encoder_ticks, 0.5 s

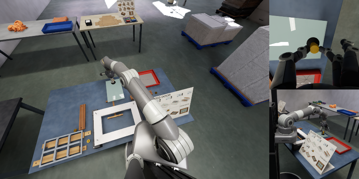R joints -43 76 8 39 -30 71 2, 613 553 862, 8 4 -100, 88 47 9, 24, tips 0 -24 174, 30 95 176, 0 24 178, -30 95 176. Torso joints 824. Base. Head 11 57. Camera 9 170 1680, 53 10 -84, 19 -98 0
1560,2911,2139,2493,1703,2858,2068,24,0,-24,174,30,95,176,0,24,178,-30,95,176,824,0,0,2048,2175,2697

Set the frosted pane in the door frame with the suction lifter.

1523,2762,2081,2852,1726,2424,2353,10,0,4,162,30,95,176,0,-25,149,-30,95,176,824,0,0,2048,2174,2697
